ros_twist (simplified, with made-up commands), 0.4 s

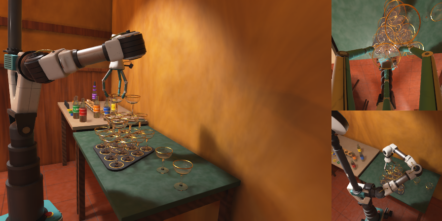R 431 -177 346, 0 0 -100, -79 -62 0, 87, tips 0 -51 199, 43 25 199, -43 24 199. Base. Camera -309 -1207 534, 74 65 -20, 67 -74 7

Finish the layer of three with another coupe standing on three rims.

twist: {linear: {x: 0.013, y: -0.082, z: 0.091}, angular: {x: 0.00, y: 0.00, z: 0.00}}
gripper: {position: 0.100}
thumb: {thumb_x: 0.000, thumb_y: -0.012, thumb_z: 0.000}
index: {index_x: 0.010, index_y: 0.007, index_z: 0.000}
middle: {middle_x: -0.011, middle_y: 0.006, middle_z: 0.000}
cmd_vel: {linear: {x: 0.000, y: 0.000}, angular: {z: 0.000}}
